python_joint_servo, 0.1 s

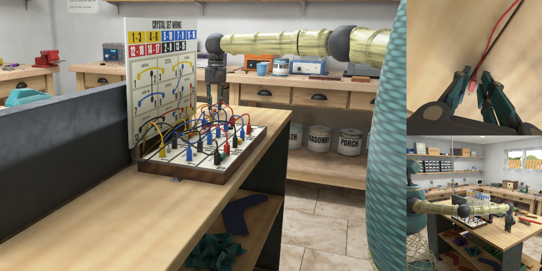R joints 93 48 82 56 -85 -87 -115, 923 -565 913, 0 0 -100, 85 53 0, 24. Torso joints 604. Base. Camera 52 684 1219, 57 -77 -27, -80 -60 2
arm.servo_j([1.628, 0.844, 1.436, 0.969, -1.486, -1.516, -2.005])
arm.gripper.move(0.024)
torso.move(0.604)
base.move(0.000, 0.000, 0.000)

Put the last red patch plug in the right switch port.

arm.servo_j([1.619, 0.845, 1.429, 0.970, -1.482, -1.500, -2.004])
